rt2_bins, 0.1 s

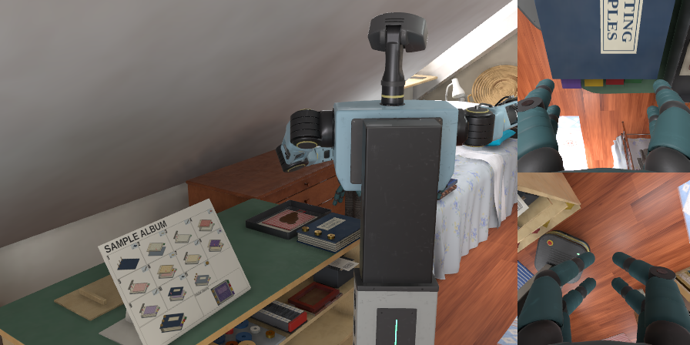R 473 -214 141, 0 0 -100, 42 -91 0, 20, tips 19 -18 131, 19 18 131, -19 18 131, -19 -18 131. L 511 63 92, -1 0 -100, 60 80 -1, 112, tips 19 66 131, 19 -66 131, -19 -66 131, -19 66 131. Base. Camera -1559 245 850, 95 8 -29, 7 -100 -3

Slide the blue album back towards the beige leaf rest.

0 128 128 128 128 128 128 209 128 128 128 128 128 128 128 128 128 128 128 128 130 126 122 128 128 128 0 128 128 128 128 128 128 128 128 128 128 128 128 128 128 128
